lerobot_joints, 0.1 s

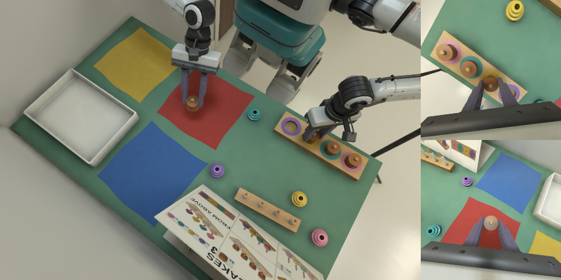R joints 93 26 -93 115 -111 77 -113, 464 -16 876, 39 18 -90, 42 -91 0, 40. L joints -38 93 31 136 87 -84 98, 293 342 823, 0 0 -100, 77 -64 0, 40. Torso joints 283. Base. Camera 749 289 1590, -28 -23 -93, -64 77 0
{"right_j1.pos": 93.2, "right_j2.pos": 26.5, "right_j3.pos": -92.9, "right_j4.pos": 115.1, "right_j5.pos": -111.2, "right_j6.pos": 76.7, "right_j7.pos": -113.2, "right_grip.pos": 31, "left_j1.pos": -37.7, "left_j2.pos": 92.9, "left_j3.pos": 30.8, "left_j4.pos": 136.4, "left_j5.pos": 86.5, "left_j6.pos": -83.7, "left_j7.pos": 98.1, "left_grip.pos": 31, "t1.pos": 282.7, "forward.pos": 0.0, "left.pos": 0.0, "turn_left.pos": 0.0}

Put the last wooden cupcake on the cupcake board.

{"right_j1.pos": 93.2, "right_j2.pos": 26.5, "right_j3.pos": -92.9, "right_j4.pos": 115.1, "right_j5.pos": -111.2, "right_j6.pos": 76.7, "right_j7.pos": -113.2, "right_grip.pos": 25, "left_j1.pos": -38.2, "left_j2.pos": 93.1, "left_j3.pos": 30.2, "left_j4.pos": 136.2, "left_j5.pos": 85.9, "left_j6.pos": -82.8, "left_j7.pos": 98.2, "left_grip.pos": 25, "t1.pos": 282.7, "forward.pos": -0.1, "left.pos": 0.0, "turn_left.pos": 0.0}
